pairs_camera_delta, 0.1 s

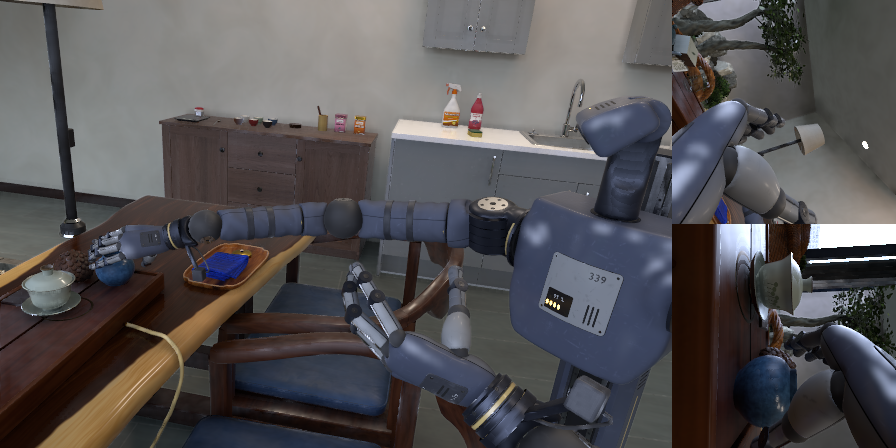R -485 89 1127, -69 39 61, -68 -7 -73, 96, tips 15 -12 123, 21 105 125, 4 105 126, -13 106 121, -28 104 102. L 76 56 537, -11 -77 62, 98 1 20, 96, tips 15 9 124, 21 -103 125, 4 -103 125, -12 -103 122, -28 -101 104. Camera 1352, 7 -94 -34

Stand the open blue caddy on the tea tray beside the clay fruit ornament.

R: position x=+27 y=-19 z=-25 rotation rx=-0.1 ry=+0.0 rz=-0.1 thumb thumb_x=+0 thumb_y=+0 thumb_z=+1 index index_x=+0 index_y=+0 index_z=+0 middle middle_x=+0 middle_y=+0 middle_z=+0 ring ring_x=+0 ring_y=+0 ring_z=+0 little little_x=+0 little_y=+0 little_z=+0 | L: position x=+0 y=+0 z=+0 thumb thumb_x=+0 thumb_y=+1 thumb_z=+1 index index_x=+0 index_y=+0 index_z=+0 middle middle_x=+0 middle_y=+0 middle_z=+0 ring ring_x=+0 ring_y=+0 ring_z=+0 little little_x=+0 little_y=-2 little_z=-1
